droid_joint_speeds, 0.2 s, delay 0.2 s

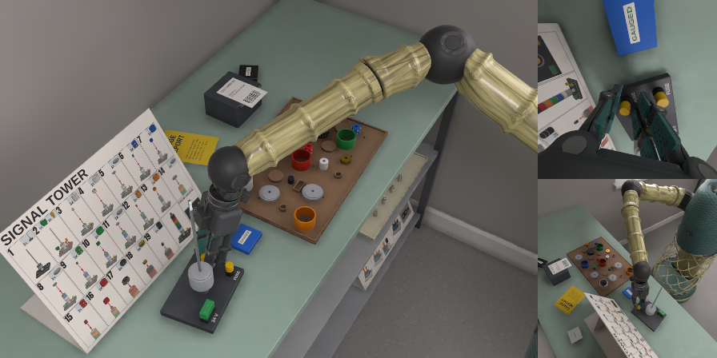R joints 111 9 65 79 -64 -59 -2, 832 182 57, 11 24 -97, -90 43 0, 28. Torso joints 518. Base. Camera 307 757 1122, 37 -57 -74, -84 -54 0

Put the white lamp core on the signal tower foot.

[0.14, 0.16, 0.06, 0.14, 0.02, -0.03, 0.12, 0.75, -0.001, 0.000, 0.000, 0.00]
